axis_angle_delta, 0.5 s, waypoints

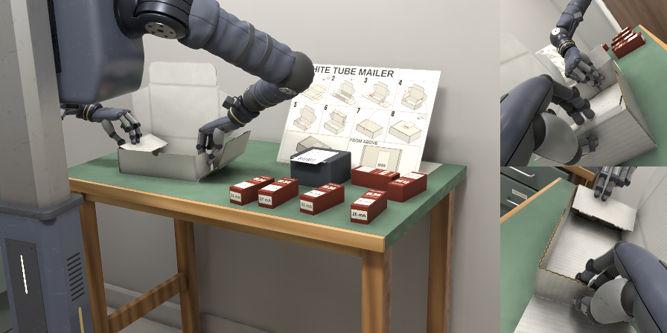R 471 -49 844, -27 14 -95, 12 99 12, 0, tips 14 40 124, 23 51 124, 1 53 126, -10 43 56, -22 42 50. L 464 197 876, 5 -54 -84, -7 84 -54, 19, tips 15 -30 124, 24 -64 125, 6 -65 125, -10 -40 66, -21 -39 59. Base. Camera -1080 -984 1355, 85 44 -28, 45 -89 -4

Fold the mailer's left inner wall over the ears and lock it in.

right position: -0.1 -0.2 -1.1; rotation: -0.63 0.77 -0.09 1.0; thumb: 0.5 2.6 -1.2; index: -0.3 -1.1 -0.5; middle: 0.4 -1.5 -0.9; ring: 0.0 0.0 0.0; little: 0.0 0.0 0.1
left position: 0.0 -0.2 -2.3; rotation: 0.99 0.10 -0.11 12.0; gripper: 1.8; thumb: 0.0 0.0 0.1; index: -0.1 0.1 0.0; middle: 0.1 0.1 0.0; ring: 0.0 0.0 0.0; little: 0.0 0.0 0.0
base: 0.0 0.0 0.0
